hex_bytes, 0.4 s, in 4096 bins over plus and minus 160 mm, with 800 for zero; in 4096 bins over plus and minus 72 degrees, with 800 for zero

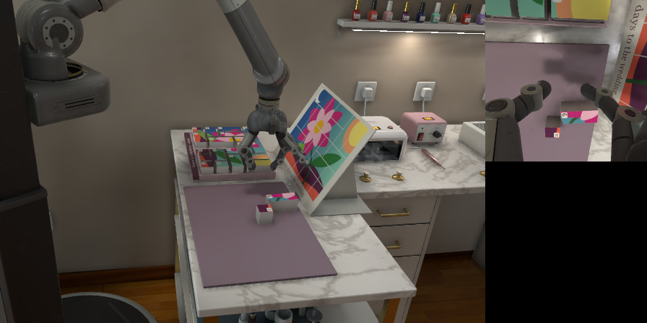R 100 611 1232, 0 100 1, 98 -1 18, 43, tips 0 -34 176, 30 125 157, 0 32 178, -30 123 159. Base. Camera 717, 3 44 90, 100 -6 0

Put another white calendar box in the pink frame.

28B7327FA8017F480CB78800800800800800800800800800800800800800800800
